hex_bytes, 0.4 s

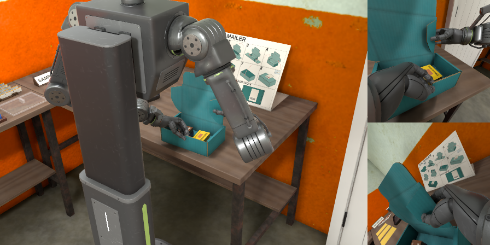R 103 744 1340, -85 18 49, 50 0 87, 20, tips 11 27 103, 17 57 104, 3 62 104, -10 57 102, -23 58 92. L -25 824 1267, 52 72 -47, -67 0 -74, 0, tips 15 -37 102, 21 -47 105, 4 -46 104, -10 -45 102, -23 -45 92. Base. Camera 879, -2 51 86, 100 3 0

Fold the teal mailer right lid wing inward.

7FE8097FC7F47FC805C9780380F7F68008008008017ED8008008008007FF7EC8008018057FE800800800FFF8008008008087C0833800800800800800800800800800800800800
